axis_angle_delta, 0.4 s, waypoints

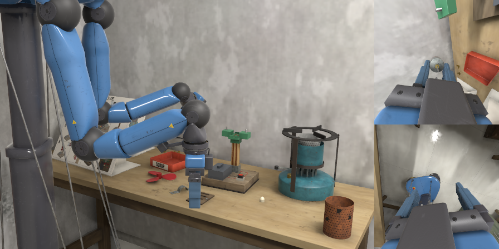R 444 -293 210, 0 0 -100, 0 -100 0, 94. L 457 440 274, 37 75 -55, -62 -24 -75, 35. Base. Camera 464 -1361 666, -4 97 -24, 100 4 0

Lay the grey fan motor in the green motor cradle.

right position: 0.0 0.0 0.0
left position: 3.1 -4.6 4.6; rotation: 0.65 0.56 -0.52 32.3; gripper: 2.6
base: 0.0 0.0 0.0
